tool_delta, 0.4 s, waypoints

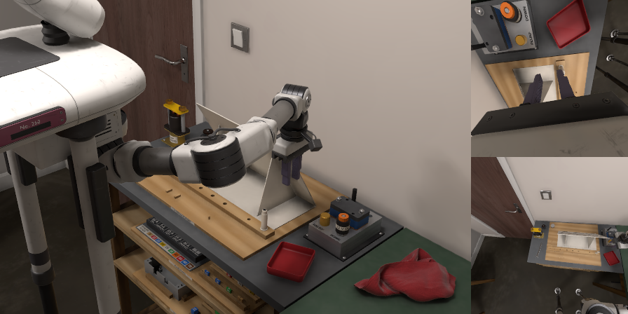R 148 815 1317, 1 100 0, -67 1 -74, 30. Base. Camera 1018, 0 50 87, 100 0 0

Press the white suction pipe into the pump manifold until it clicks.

R448532535499499502500 B500500500
